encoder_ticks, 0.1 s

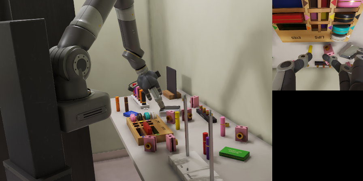R joints -11 41 16 110 -75 38 14, 622 147 131, 34 -22 -92, 57 82 2, 31, tips 0 -29 176, 30 120 161, 0 25 178, -30 118 163. Torso joints 825. Base. Camera -485 -940 593, 64 73 -24, 73 -67 -8
1924,2514,2227,3297,1197,2479,2210,31,0,-29,176,30,120,161,0,25,178,-30,118,163,825,0,0,2048

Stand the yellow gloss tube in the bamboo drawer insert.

2043,2526,2278,3237,1408,2486,1941,33,0,-29,176,30,124,158,0,27,178,-30,127,155,825,0,0,2048
